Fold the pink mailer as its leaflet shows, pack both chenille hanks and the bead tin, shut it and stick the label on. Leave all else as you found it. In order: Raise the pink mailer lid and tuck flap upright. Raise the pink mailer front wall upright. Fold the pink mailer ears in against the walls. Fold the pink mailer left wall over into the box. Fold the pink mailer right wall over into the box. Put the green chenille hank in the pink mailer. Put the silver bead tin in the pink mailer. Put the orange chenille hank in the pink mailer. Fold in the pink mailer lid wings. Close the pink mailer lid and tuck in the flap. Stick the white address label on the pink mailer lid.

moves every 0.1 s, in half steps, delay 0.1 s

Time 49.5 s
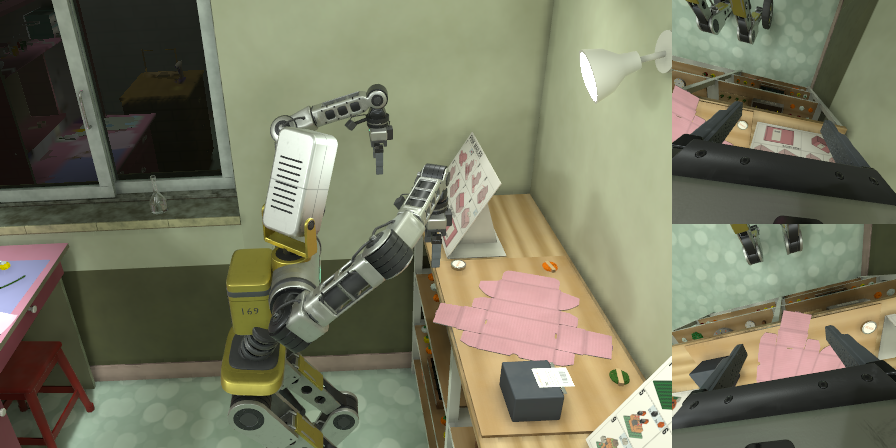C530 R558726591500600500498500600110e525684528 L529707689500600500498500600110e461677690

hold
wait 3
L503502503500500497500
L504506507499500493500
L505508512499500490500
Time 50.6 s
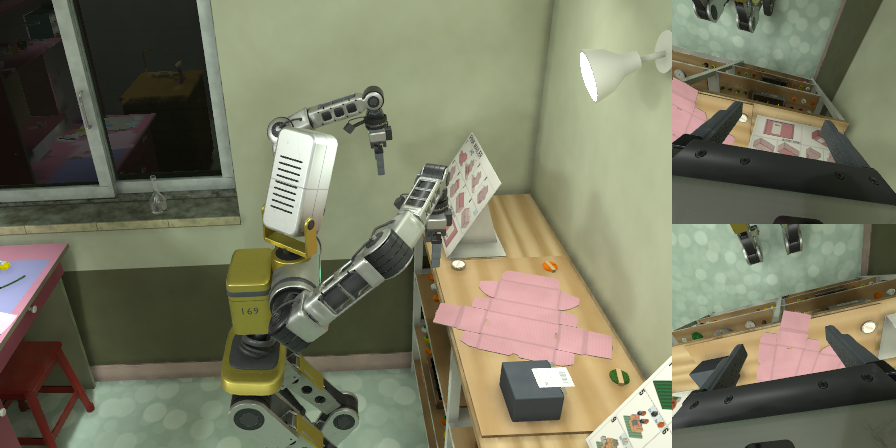C530 R558726591500600500498500600110e525684528 L531710692510600499498501600110e458680692

L517516520499500477500e473524518
L523518520499502474500e473528521
L526518517498502470500e472532522
L529518517498504467500e472536522
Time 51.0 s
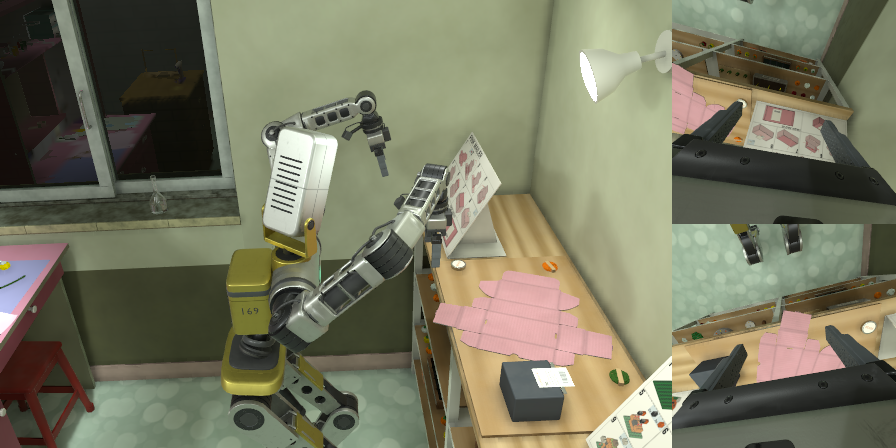C530 R558726591500600500498500600110e525684528 L535713696527596498499502600110e452685696

L533516514498506467500e473542524
L538514507498506464500e476546524
L541512501497508460500e477550525
L543508492497512457500e480552526
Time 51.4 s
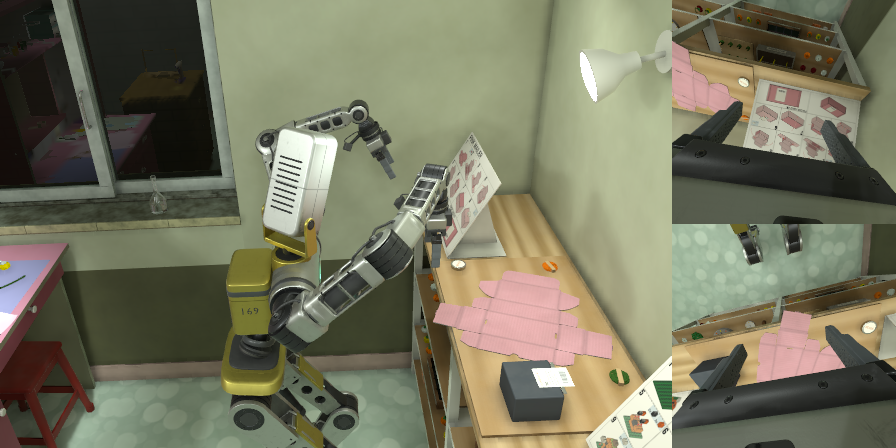C530 R558726591500600500498500600110e525684528 L542717699550587495504504600110e447694701

L547500480499514456500
L552492471499516453500
L552480462499516448500
L551462461505516442500
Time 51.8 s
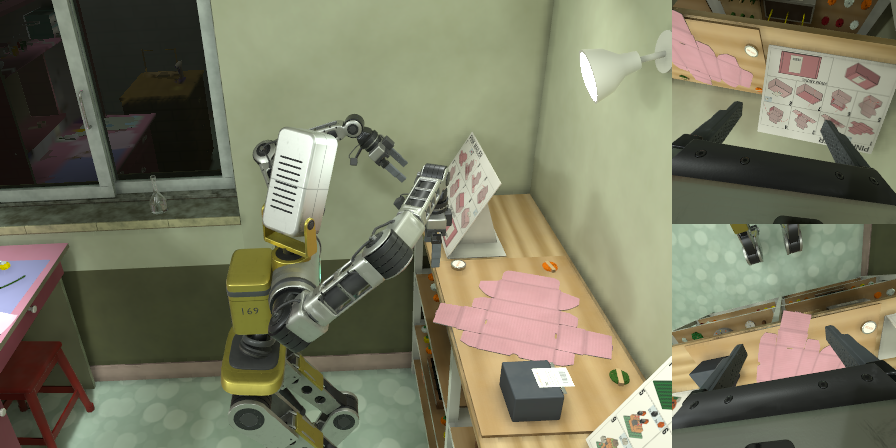C530 R558726591500600500498500600110e525684528 L552717695574566487515502599110e444705707

L545444463513514438500e502548517
L538428464517514437500e506542516
L526414466521512433500e508534512
L514402467526510427500e506532510
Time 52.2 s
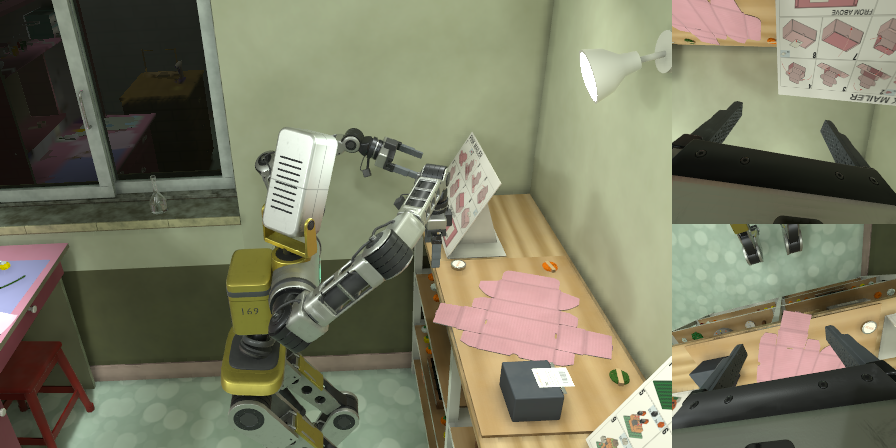C530 R558726591500600500498500600110e525684528 L562706687594529481524486596110e444716711

L500396463529512427500e509530511
L487402461530512431500e515530511
L479412460528512435500
L469422453530514440500
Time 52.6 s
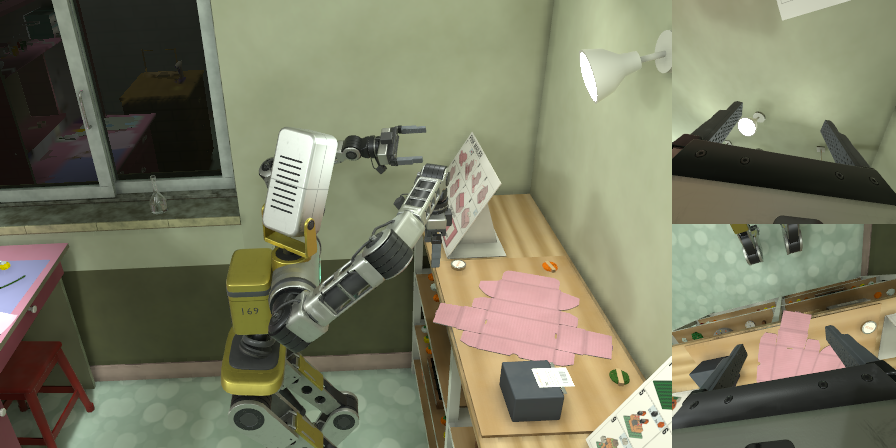C530 R558726591500600500498500600110e525684528 L562685679595483474516455588110e446722713

L461436444532516443500e528526510
L453448435536518444500e528526510
L447464424539522447500e529522509
L443480417543522449500e529520509
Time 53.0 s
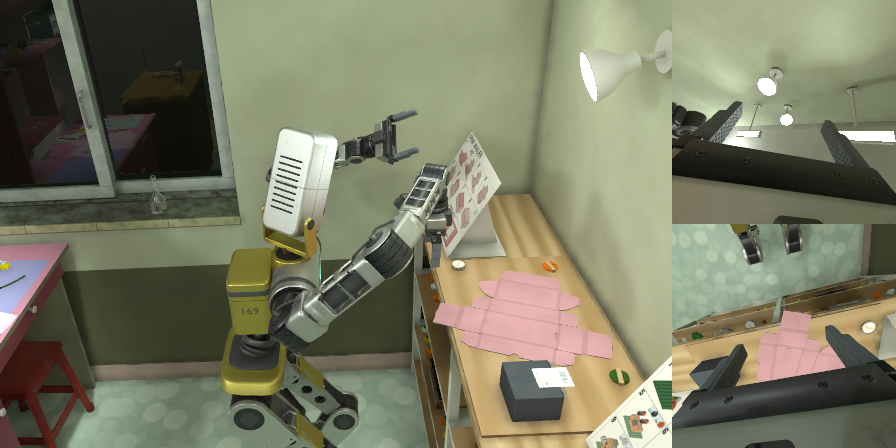C530 R558726591500600500498500600110e525684528 L554670667576453455501431573110e452728715

L441498411546524452500e533516508
L439516410548526455500e536514508
L441536411552526460500e534510505
L446554414555524463500e534504505
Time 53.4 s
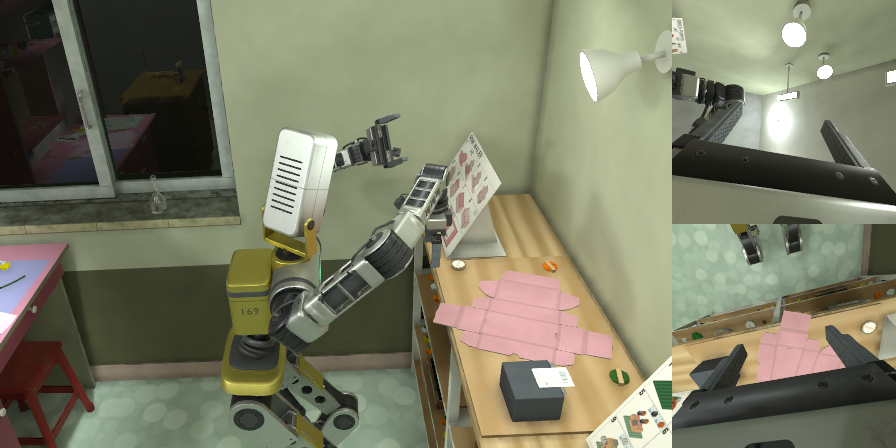C530 R558726591500600500498500600110e525684528 L541669648547450427483414548110e459732717

L454568423558522466500e532502504
L460580434560520469500e532500504
L468592445563518474500e534498502
L480598459564514476500e534498499
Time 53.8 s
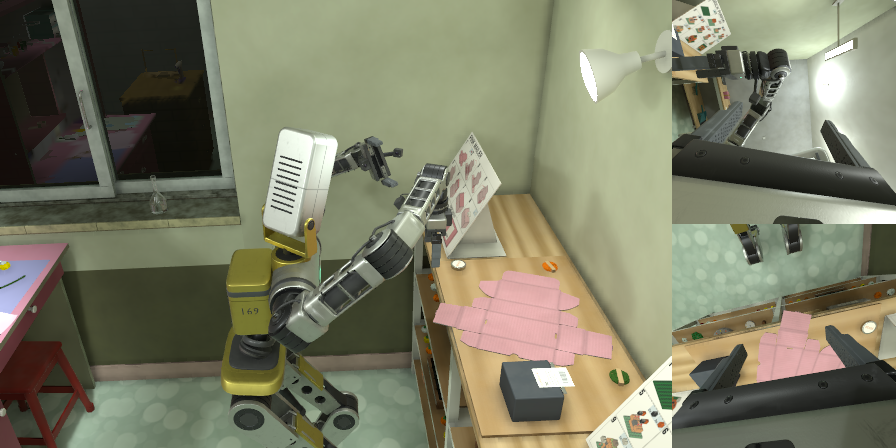C530 R558726591500600500498500600110e525684528 L531683632523478405465407513110e466732717

L492600473562510477500
L501600486562506480500
L510598499564502482500e531492496
Re500496500 L519592513562498483500e527486498
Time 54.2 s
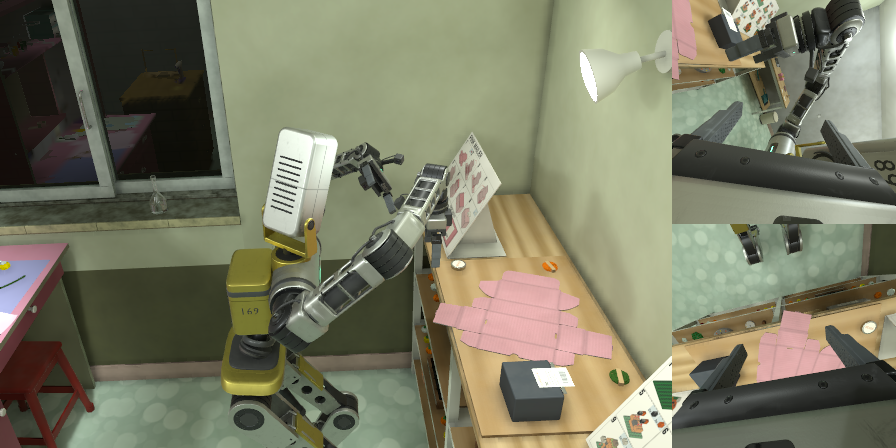C530 R558726591500600500498500600110e525684528 L528705625515520403450417475110e473732717

L524582524561496484500e522484494
L530572535558492484500e523486496
L536560541555488487500e523484496
L537550545550486488500e520484496
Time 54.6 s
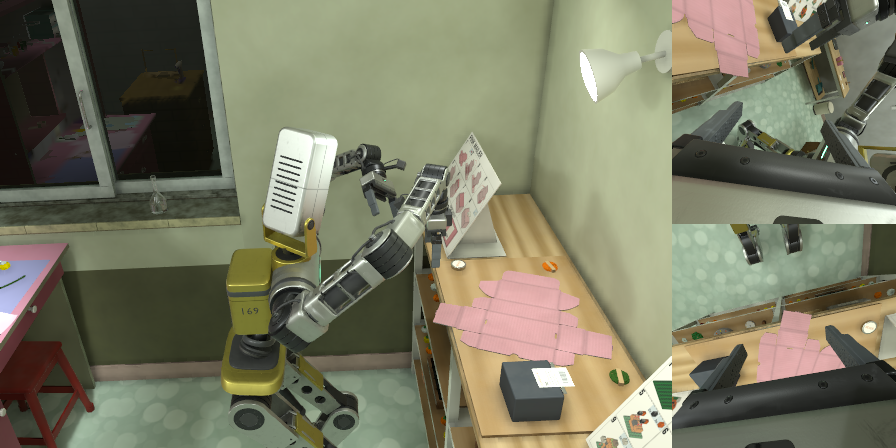C530 R558726591500600500498500600110e525684528 L533723630522558422442443441110e478729717

L536538551548486488500e516484497
L536530553545484487500
L536520553542482487500
L532512552536482487500
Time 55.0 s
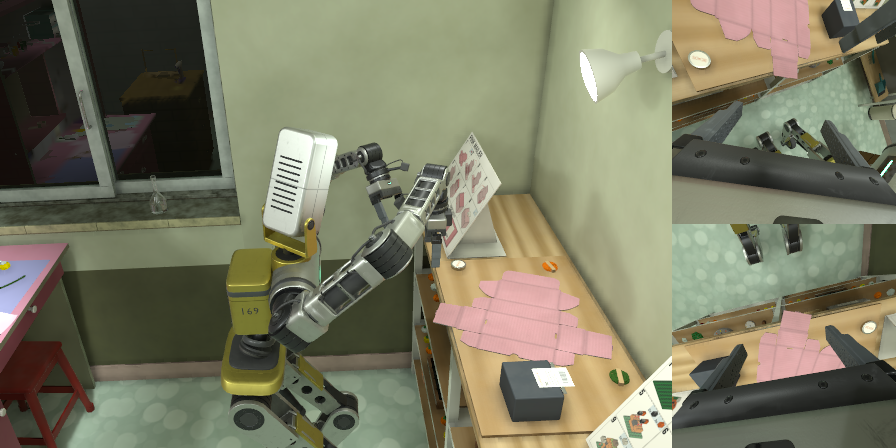C530 R558726591500600500498500600110e525684528 L541732641536579450446474420110e482725716

L529504549533482487500
L524498546530484489500
L523494541526484490500e506480495
L519492537523486490500
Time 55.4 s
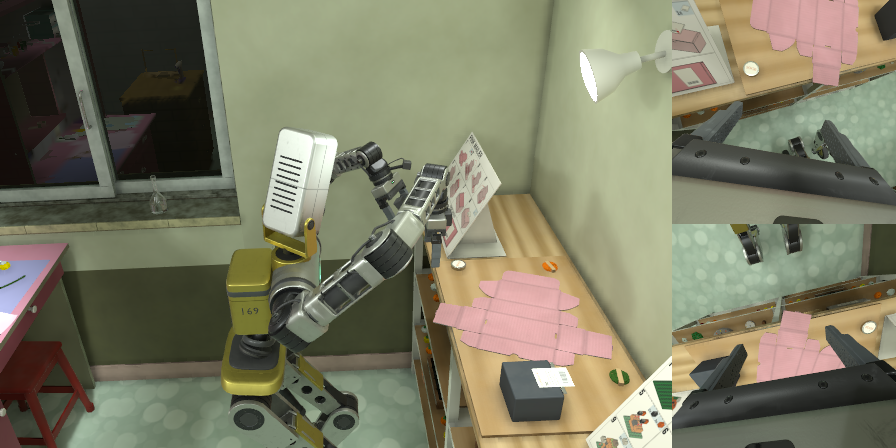C530 R558726591500600500498500600110e525684528 L548733651548585477456500410110e485723715

L515490532519486491500
L511492528515488492500
L510492523513490494500
L507494517510494496500
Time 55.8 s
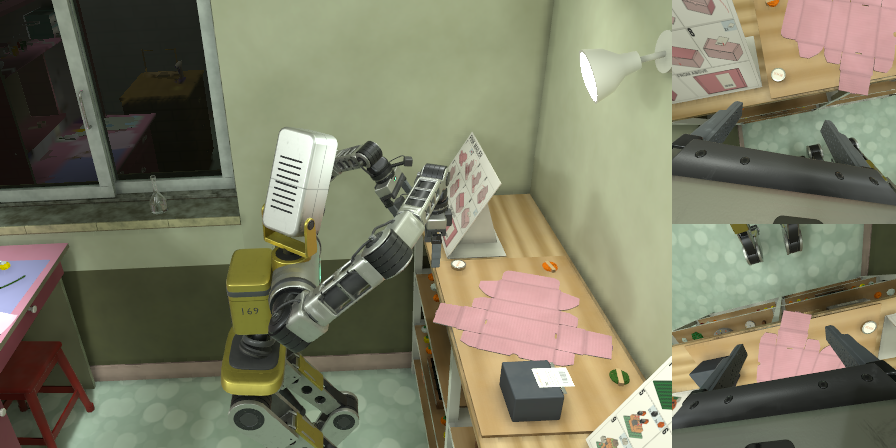C530 R558726591500600500498500600110e525684528 L551731658555583494466516407110e486720714

L505496512506496498500
L502498506503498497500
hold
hold
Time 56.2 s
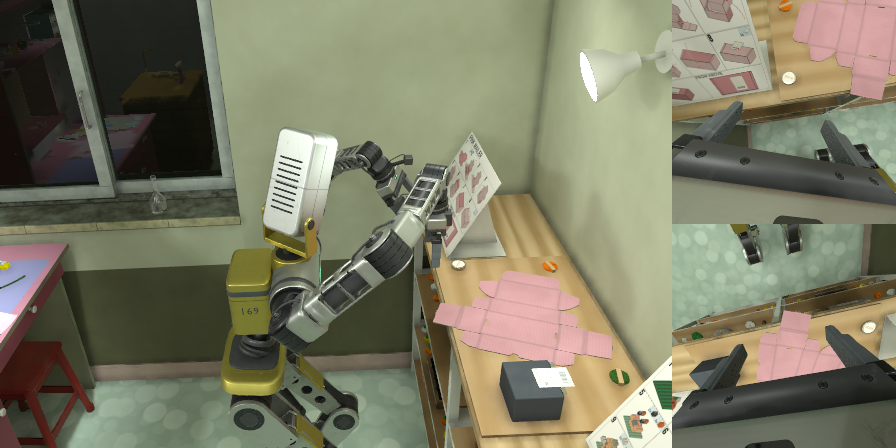C530 R558726591500600500498500600110e525684528 L552730661557582501470522407110e486720714

R501508486514502498492 L507508481500500506500
R501518467531504496477 L514516458499500511500
R504526444550504496500 L524526431500500516500
R502532432563506496484 L528532417500500521500e578456456
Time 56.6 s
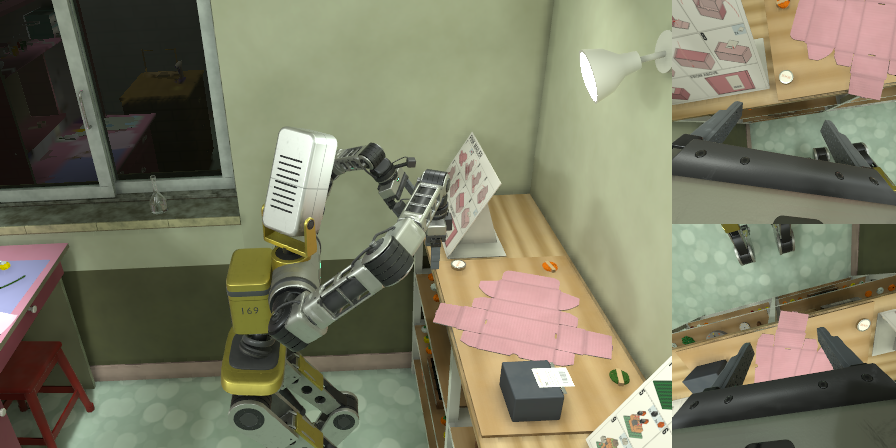C530 R558728588502599511499489599087e525685518 L554732657554584500469521407110e490717712

R501536428570508495500 L531538411500500524500e584458445
R501536428570508495485 L530538410499500523500e584466438
R502540429570506495500 L530544413500500521500
R501538435565506496500 L528544420500500521500
